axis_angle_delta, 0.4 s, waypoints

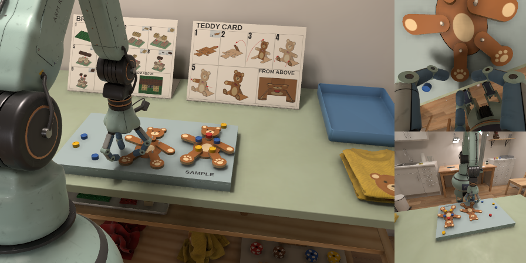R 356 -53 58, 0 0 -100, -87 -50 0, 45, tips 0 -31 132, 26 16 132, -26 15 132. Base. Camera -500 -330 657, 86 8 -51, 10 -99 1

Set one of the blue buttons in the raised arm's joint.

position: 0.1 0.0 0.3; rotation: -0.01 0.08 -1.00 0.8; gripper: 4.5; thumb: 0.0 0.0 0.0; index: 0.0 0.0 0.0; middle: 0.0 0.0 0.0
base: 0.1 0.0 0.0
